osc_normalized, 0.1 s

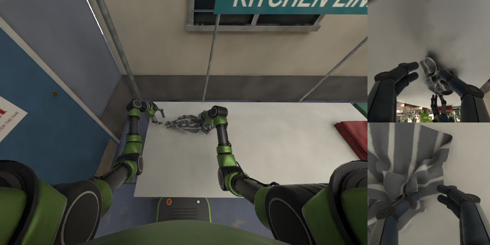R 600 -159 821, -3 -3 -100, -71 -70 4, 33, tips 0 -25 145, 12 24 147, -12 24 147. L 653 168 851, -10 -46 -88, 91 -39 11, 40, tips 0 29 145, 12 -28 147, -12 -28 146. Base. Head 0 55. Camera 107 0 1593, 57 0 -82, 0 -100 0

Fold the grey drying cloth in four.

[-0.003, 0.001, -0.007, 0.000, 0.000, 0.000, 0.49, 0.000, 0.000, 0.000, 0.000, 0.000, 0.000, 0.000, 0.000, 0.000, 0.000, 0.012, 0.000, -0.036, 0.023, 0.058, 0.37, 0.000, 0.000, 0.000, 0.000, 0.000, 0.000, 0.000, 0.000, 0.000, 0.000, 0.000, 0.000, 0.000, 0.000]
